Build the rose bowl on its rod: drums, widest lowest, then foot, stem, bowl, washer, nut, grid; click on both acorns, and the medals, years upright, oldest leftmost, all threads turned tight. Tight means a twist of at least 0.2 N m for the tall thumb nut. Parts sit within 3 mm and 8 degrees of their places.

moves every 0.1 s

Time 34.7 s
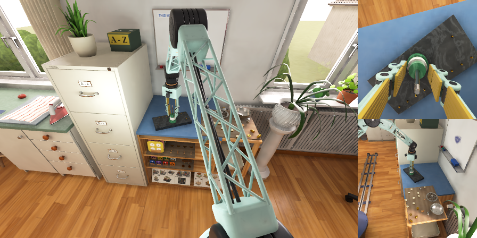C538 R485677495500600500412500547051e504520403

R500480500
R500461500
R501448501
R506443501
R514449502
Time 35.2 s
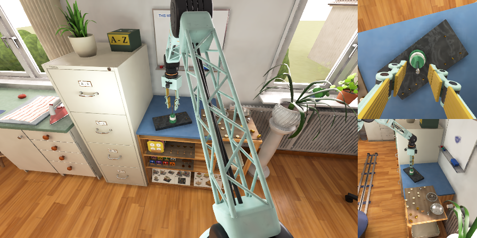C538 R486656495500600501412499547051e506508396

R529470504
R544490506
R556511508
R561521508
R562525509
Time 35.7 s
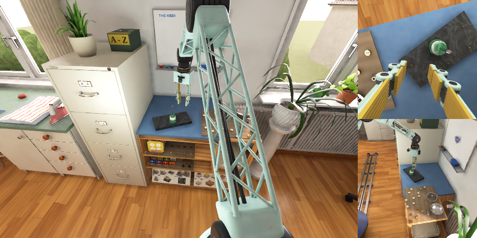C538 R509652498499600500412499547051e520507397

R563526509
R563525509
R562525508
R560529508
R556534507
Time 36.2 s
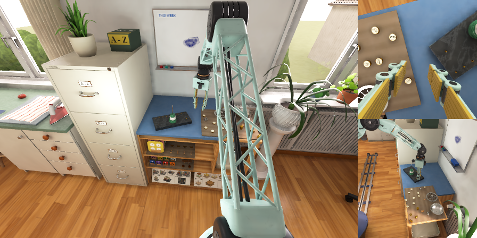C538 R542666502499600499412499547051e539516404

R543544506
R529550504
R513543502
R504529500
R500513499
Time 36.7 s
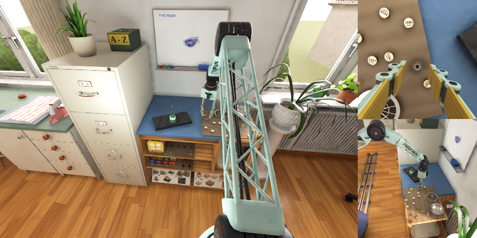C538 R556687504499600499412499547051e548530412

R499505500
hold
hold
R500506500
R500512500
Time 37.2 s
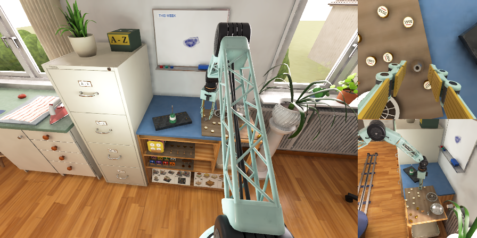C538 R556689504500600500412500547051e547531412

R500517500
R500516500
R500511500
R500505500
hold
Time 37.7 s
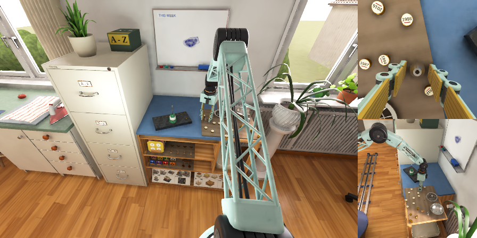C538 R556696504500600500412500547051e547535414

R500500500500500500471
hold
hold
hold
hold
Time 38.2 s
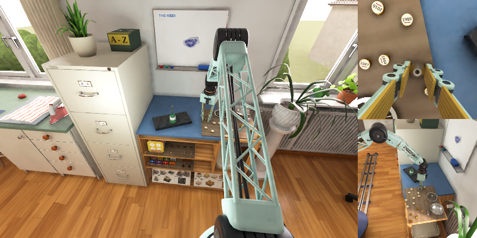C538 R556696504500600500412500547033e547535414

hold
hold
hold
R498488500
R493476499
R480461497
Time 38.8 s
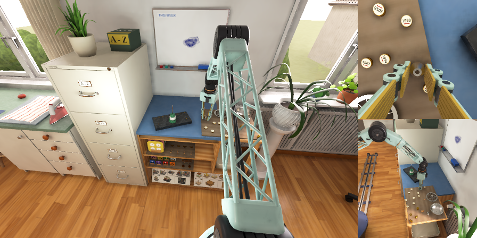C538 R555691504500600501412500547033e546531412

R466456495
R454455493
R447458493
R443463493
R441465492
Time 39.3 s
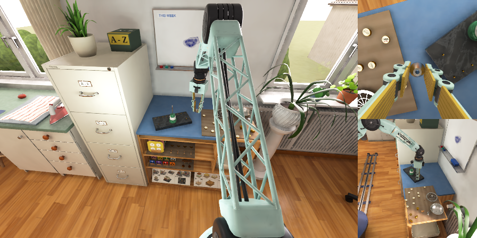C538 R531669500501600501412500547033e531515404

R441467492
R441468492
R440467492
R440469493
R444476493
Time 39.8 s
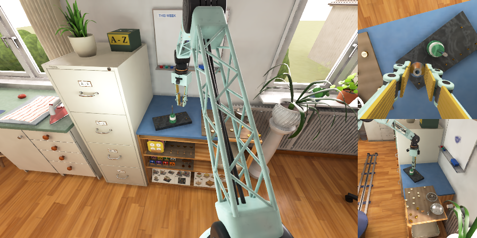C538 R500651497501600501412501547033e514506396

R452486494
R469499496
R485507498
R495508500
R499503500
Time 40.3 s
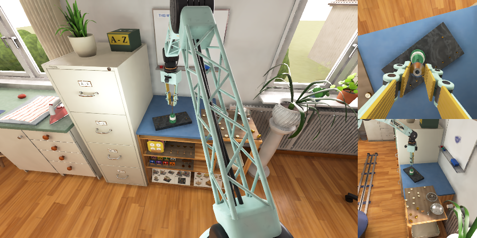C538 R485650495501600500412501547033e506506395

hold
hold
R500501500
R500502500
R500504500
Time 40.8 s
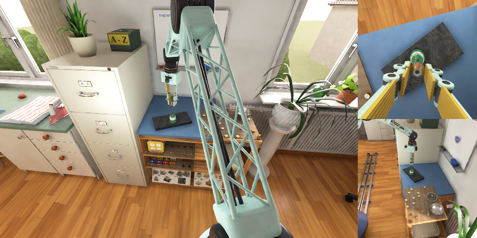C538 R485650495500600500412500547033e506507395

R500504500
R500504500
R500504500
R500504500
hold
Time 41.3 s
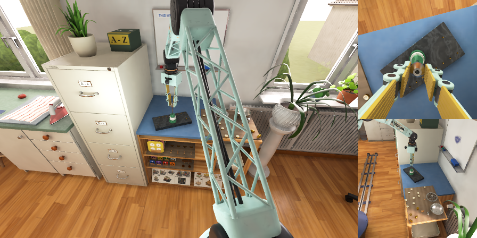C538 R485653495500600500412500547033e506508396

R500500500
hold
hold
R500509500
R500519500
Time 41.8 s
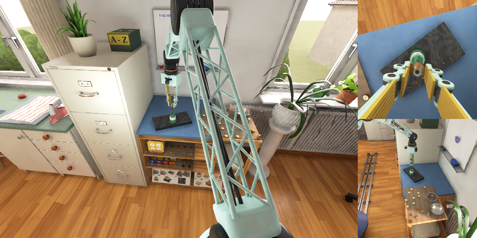C538 R485654495500600500412500547033e506508396

R500531500
R500535500
R500534500
R500528501
R500516500
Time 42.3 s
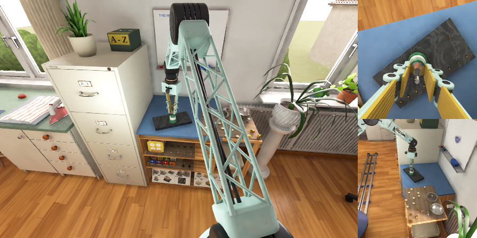C538 R485670495500600500412500547033e505517402

R500508500
hold
R500500500
hold
hold
R500500500500500500514
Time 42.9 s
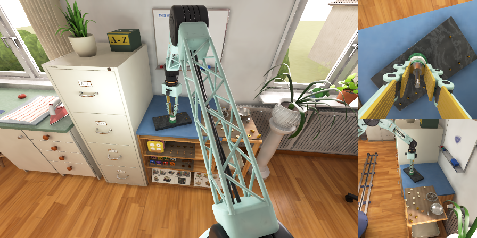C538 R485673495500600500412500547033e505517402

hold
hold
hold
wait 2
R500493500
R500484500
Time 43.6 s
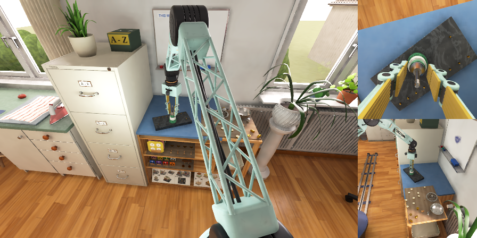C538 R485672495500600500412500547047e505517402

R500467500
R500455500
R503445500
R508444500
R521457500499499500500
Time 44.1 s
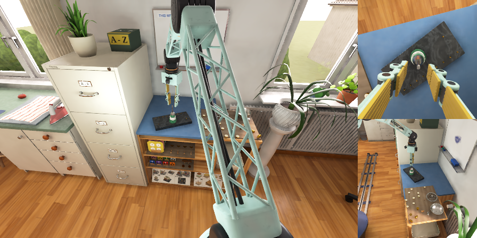C538 R487648495500600501412499547047e507505394

R535475500499498500495
R550495501499498500500
R559508501499498500500
R563515501499497500500
R563516500499497499500
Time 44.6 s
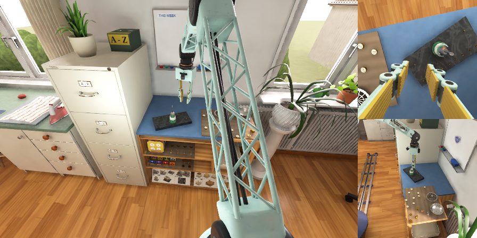C538 R512645495499600500410499543042e522501393

R563515500500497499500
R562515500500497499500
R563516500500497499500
R562516500
R562516500500498498500
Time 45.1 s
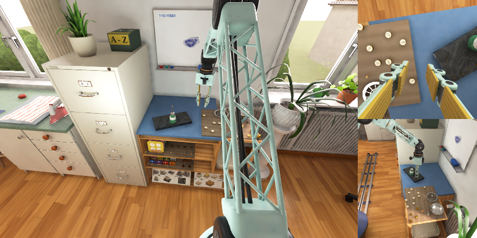C538 R546653494499600500408499538042e541504396

R562516500501497498500
R562516500501497499500
R562516500500497499500
R562516501500497498500
R562515501501497498500
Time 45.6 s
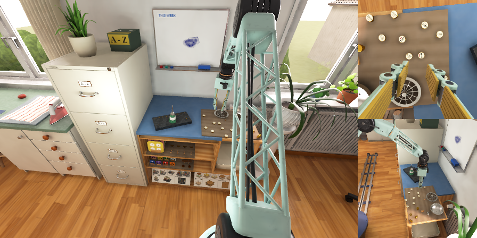C538 R579662494499600499406499533042e560512398

R563515500501497498500
R563516500501497499500
R561517500501497499500
R562516500501497498500
R562516500501497498500
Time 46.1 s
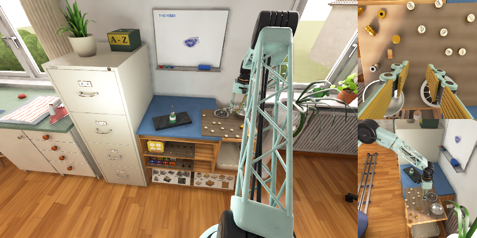C538 R612670494499600499404499527042e580522400

R562516501
R559519500501498499500
R552520500501498498500
R536521501501498498500
R518518501
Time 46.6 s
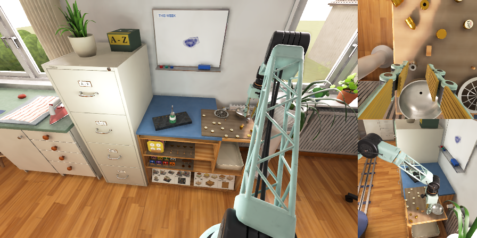C538 R640680493498600499403498523042e597537401

R507511501
hold
R499499500
hold
R499502500
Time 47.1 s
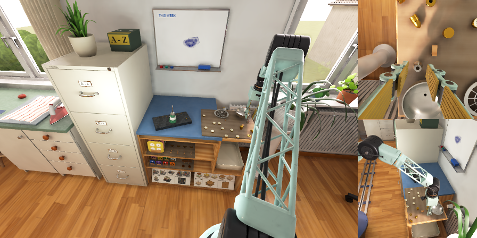C538 R642683493500600500403500523042e598539401

R499509500
R499518500
R499523500
R499522500
R500515500
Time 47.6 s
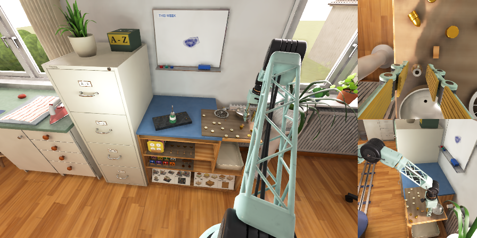C538 R642691494500600500403500523042e598544404

R500507501
R500500500
hold
R500501500500500500472
R500500500
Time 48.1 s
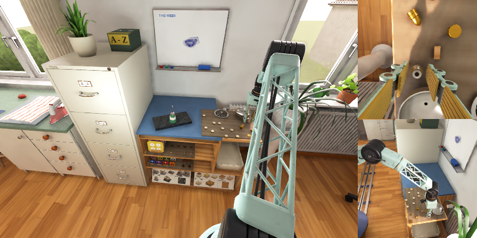C538 R642693494500600500403500523040e599545404

hold
hold
hold
hold
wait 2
R498489500
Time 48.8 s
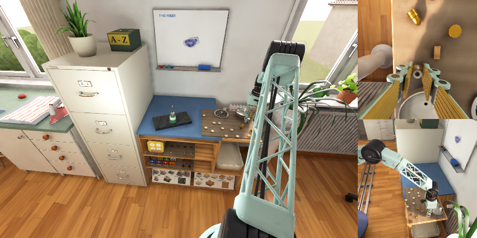C538 R642693494500600500403500523023e599545404

R493478500
R478467500500501500500
R462466500499503500500
R448469500499503500500
R441475500499503500500
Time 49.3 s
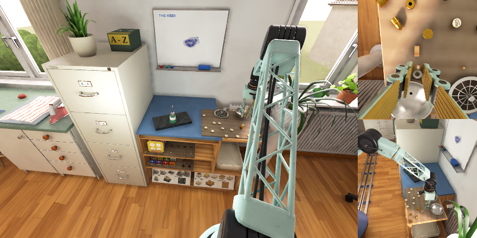C538 R627678494501600502403500526023e589530401

R438481500498504501500
R437483500498504501500
R437485500498504501500
R437485500499504501500
R437485500499504502500
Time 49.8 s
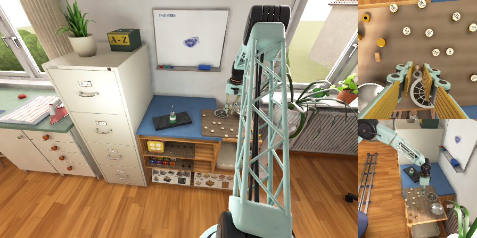C538 R594669494502600501406502533023e568517400

R436485500499504502500
R436486500499504502500
R436485500499504501500
R437485499499504501500
R437486500499504501500
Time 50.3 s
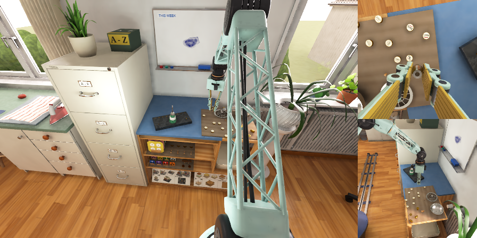C538 R560661494502600501408501540023e548508398

R437485500499504502500
R436485500500504502500
R437486500500504501500
R437486500500503501500
R437485501499503501500
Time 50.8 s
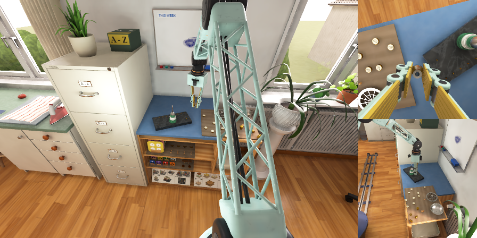C538 R527654494502600501412501547023e529504395

R437485500499504502500
R437486501500504502500
R438488500500504502500
R443490500500504501500
R452494500500503501500
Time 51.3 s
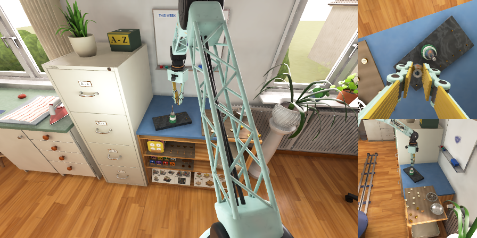C538 R494647495501600500415501553023e511504393

R469500500
R485504500
R495505500
hold
R501500500
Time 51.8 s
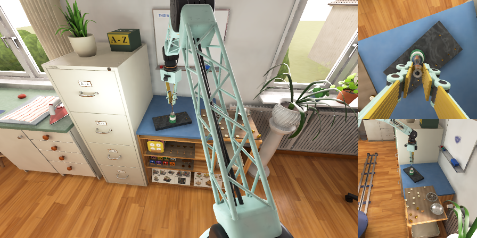C538 R485647495500600500416500554023e506505394

hold
hold
R501501501
R501503502
R501504501
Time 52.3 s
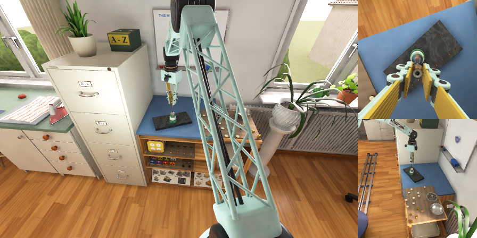C538 R485648495500600500416500554023e506506394

R500505500
R500504500
R500505501
hold
hold
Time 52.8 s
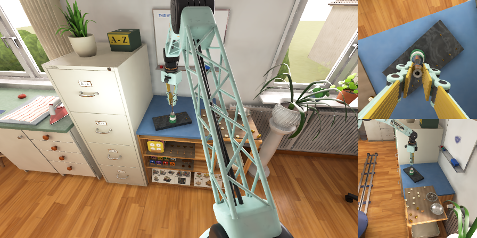C538 R485650495500600500416500554023e506507395

hold
R500507500
R500514500
R500523501
R500527500
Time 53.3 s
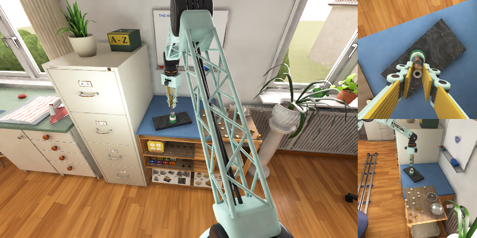C538 R485657495500600500416500554023e506509397

R500528501
R500519500
R500511501
R500506501
R500502501
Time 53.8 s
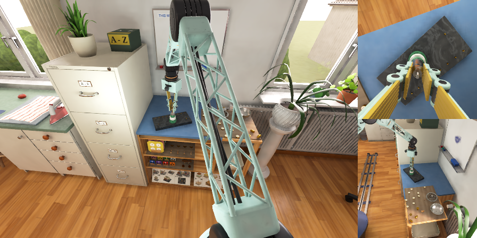C538 R485665495500600500416500554023e505513400

hold
hold
R500500500
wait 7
R500500500500500500516
hold
hold
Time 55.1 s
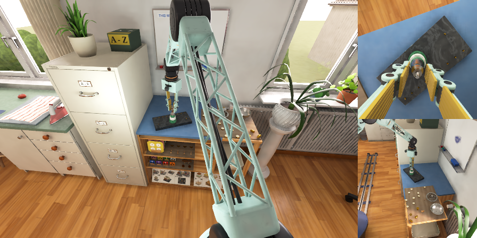C538 R485665495500600500416500554039e505513399

hold
hold
hold
R500489500
R501476501
R505459501
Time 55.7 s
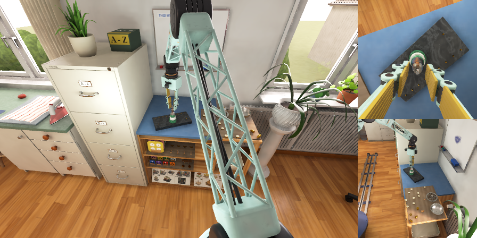C538 R486658495500600501416500554039e506511398

R511454502499501500540
R526463504499501500540
R542480507499500500540
R557500510499500500540
R563511510499500500540
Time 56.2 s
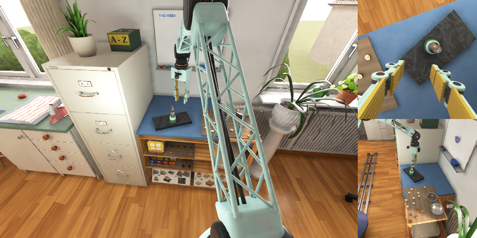C538 R505646498500600500416500555069e516504395

R565516511500500500540
R565517511500500500540
R565516510500500499540
R566517511500500499540
R565515510501500499537
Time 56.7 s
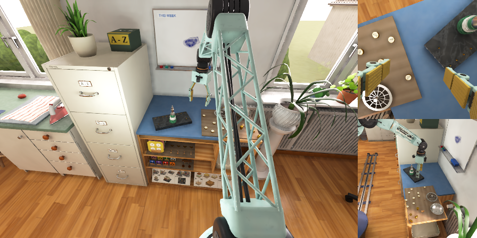C538 R540654503499600499416499554129e536511401

R566516510
R565516511
R565516511
R565516511
R565516511
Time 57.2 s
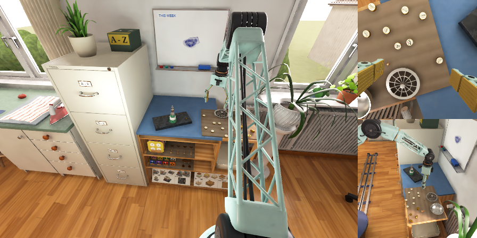C538 R575663509498600499416499554145e556522406

R565517511
R565517510
R565516511
R565516511
R565516511
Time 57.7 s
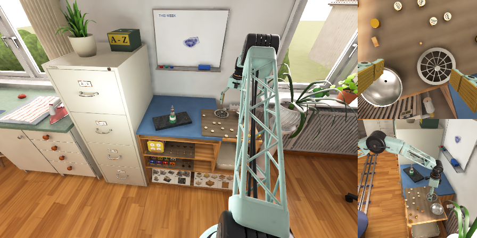C538 R610671514498600499416499554145e576539410

R565517511
R562519511
R556522510
R540523508
R522520505
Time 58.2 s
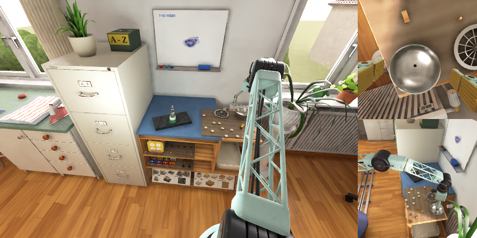C538 R637681517498600499416499554145e594565413

R508512503
hold
hold
hold
R499500501
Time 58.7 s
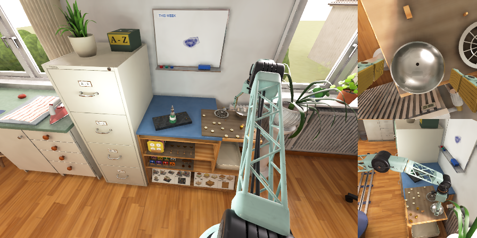C538 R638683518500600500416500554145e595567413

hold
hold
R499500501
hold
hold
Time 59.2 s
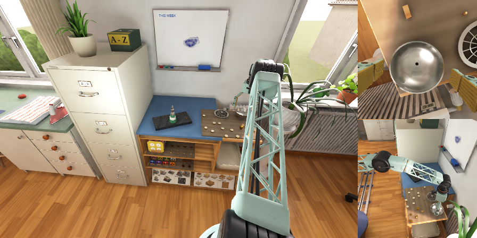C538 R638683518500600500416500554145e594567413

hold
R500505500
R500511500
R501515500
R501513500
R500508500
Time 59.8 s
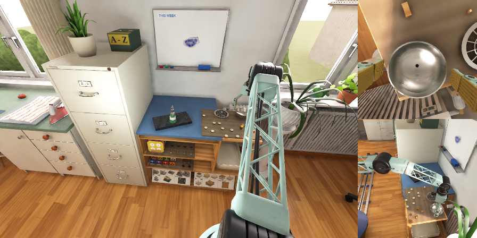C538 R638688518500600500416500554145e595571414

R500505500
hold
hold
R500500500500500500471
hold
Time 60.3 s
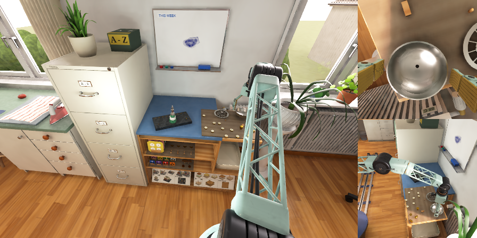C538 R638690518500600500416500554145e595571414

hold
hold
hold
hold
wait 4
R500500499
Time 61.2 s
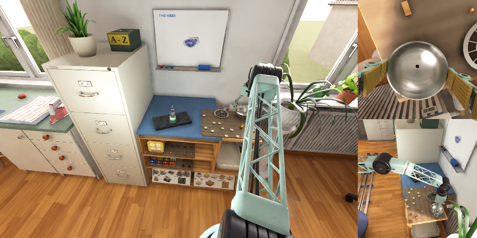C538 R638690518500600500416500554126e595571414

hold
hold
hold
hold
R498489500
R492477499
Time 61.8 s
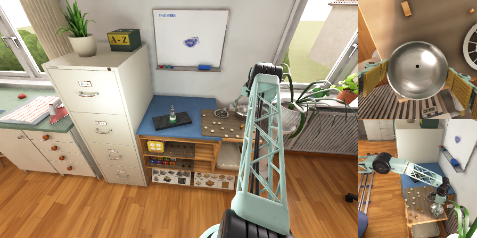C538 R638689518500600500416500554126e594569413

R476463496
R459459493
R445464491499500499500
R439470490
R435477489
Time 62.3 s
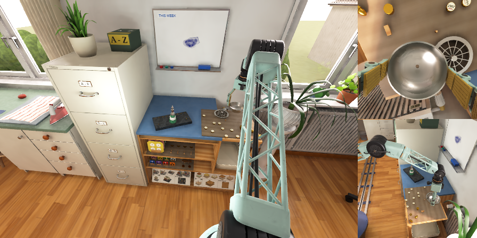C538 R616672515501600502416500555126e581542410

R434479489
R435481489
R435482489
R435482489
R435481490
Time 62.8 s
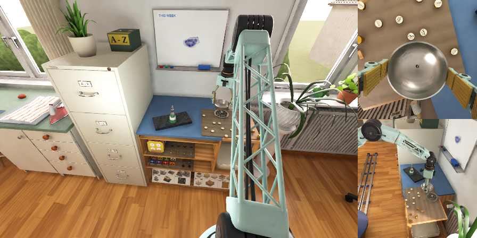C538 R585663510501600501416500555126e560523405

R435481490
R435481490
R435482490
R435482490
R435482490
